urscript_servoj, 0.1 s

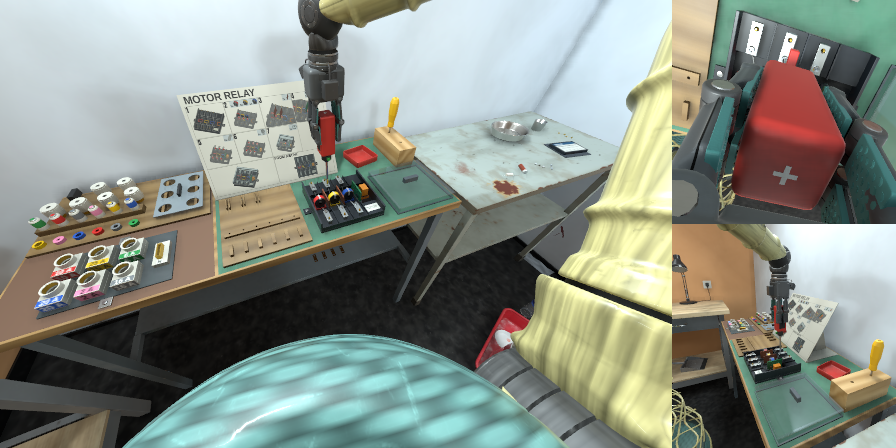R joints 145 29 45 103 -46 -73 39, 690 -118 209, 0 0 -100, 16 -99 0, 42. Torso joints 436. Camera 126 -18 483, 66 -15 -74, -22 -98 0
servoj([2.5314, 0.4998, 0.7875, 1.7995, -0.7945, -1.2821, 0.6824])
rq_move(160)
set_torso([0.436])

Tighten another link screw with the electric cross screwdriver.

servoj([2.5261, 0.5010, 0.7849, 1.8032, -0.7964, -1.2754, 0.6835])
rq_move(183)
